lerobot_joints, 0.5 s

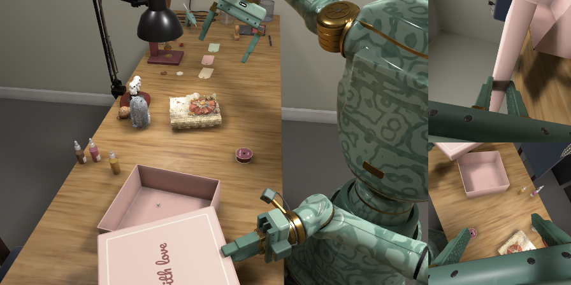R joints 78 107 -31 142 130 -96 -146, 359 -375 364, 56 0 -83, 50 -80 34, 109. L joints 69 17 -94 92 -11 -77 -147, 626 -18 144, 97 -24 -6, -6 1 -100, 24. Torso joints 261. Camera 867 258 746, -45 -61 -65, -80 60 -1
{"right_j1.pos": 77.6, "right_j2.pos": 107.5, "right_j3.pos": -31.3, "right_j4.pos": 142.3, "right_j5.pos": 129.5, "right_j6.pos": -95.7, "right_j7.pos": -146.1, "right_grip.pos": 99, "left_j1.pos": 69.2, "left_j2.pos": 16.6, "left_j3.pos": -93.8, "left_j4.pos": 91.9, "left_j5.pos": -11.1, "left_j6.pos": -77.0, "left_j7.pos": -147.4, "left_grip.pos": 22, "t1.pos": 261.3}

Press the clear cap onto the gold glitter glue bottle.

{"right_j1.pos": 82.5, "right_j2.pos": 107.6, "right_j3.pos": -63.4, "right_j4.pos": 140.2, "right_j5.pos": 96.7, "right_j6.pos": -58.6, "right_j7.pos": -143.1, "right_grip.pos": 60, "left_j1.pos": 69.2, "left_j2.pos": 16.6, "left_j3.pos": -93.8, "left_j4.pos": 91.8, "left_j5.pos": -11.3, "left_j6.pos": -77.1, "left_j7.pos": -147.2, "left_grip.pos": 0, "t1.pos": 261.2}
